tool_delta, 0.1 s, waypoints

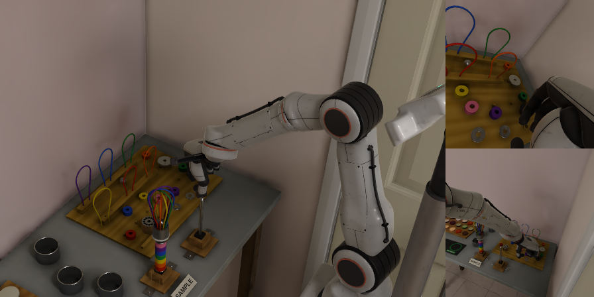R 8 1344 1493, 1 100 0, -27 0 96, 13, tips 24 42 154, 25 91 157, 9 62 106, -14 57 94, -30 55 85. Base. Camera 1395, 4 63 78, 100 -6 0

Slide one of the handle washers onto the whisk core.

R500502503500500500501t501500500i500500499m500500500r500500500l500500500 B500500500
